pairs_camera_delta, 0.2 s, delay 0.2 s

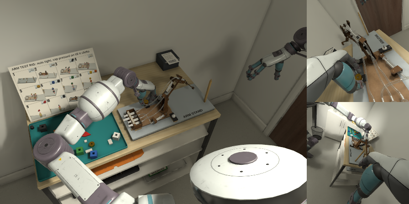R 575 -131 1208, -4 66 75, -100 -2 -4, 119, tips 21 -14 152, 30 130 154, 6 130 155. L -39 -6 1285, -4 67 74, -78 44 -44, 25, tips 24 -33 153, 33 -78 154, 8 -78 153. Base. Camera 1015, 4 -67 -75

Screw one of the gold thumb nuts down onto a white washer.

R: position x=+1 y=+0 z=+1 thumb thumb_x=+0 thumb_y=+0 thumb_z=+0 index index_x=+0 index_y=+0 index_z=+0 middle middle_x=+0 middle_y=+0 middle_z=+0 | L: position x=+0 y=+1 z=+0 rotation rx=+1.8 ry=-22.4 rz=-25.2 grip=-2 thumb thumb_x=+1 thumb_y=-3 thumb_z=+0 index index_x=+0 index_y=+0 index_z=+0 middle middle_x=+0 middle_y=-1 middle_z=+0 | base forward=+0 left=+0 turn_left=+0.0
